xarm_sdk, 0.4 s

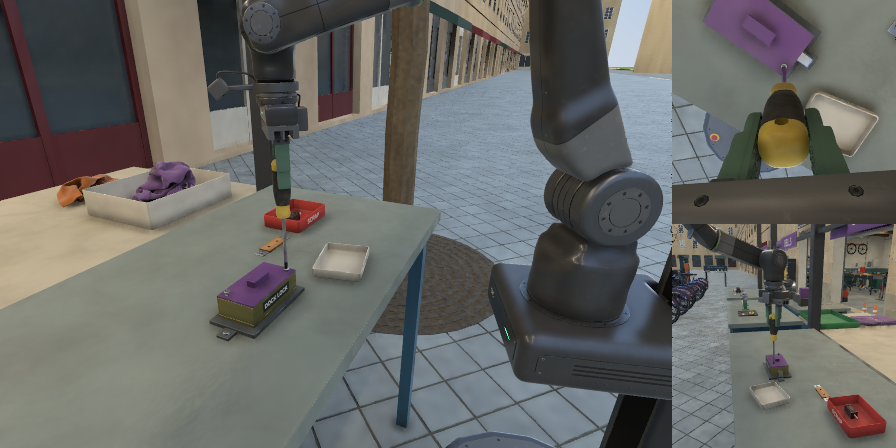R 562 31 226, -2 -1 -100, 42 -91 0, 31. Base. Camera 364 643 404, 16 -91 -38, -99 -17 0
arm.set_servo_cartesian([561.7, 31.4, 225.5, -179.9, 1.0, 24.5])
arm.set_gripper_position(241)
base.move(0.0, 0.0, 0.0)

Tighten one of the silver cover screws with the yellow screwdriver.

arm.set_servo_cartesian([562.0, 30.1, 230.5, -180.1, 0.8, 65.5])
arm.set_gripper_position(0)
base.move(0.0, -0.1, 0.0)
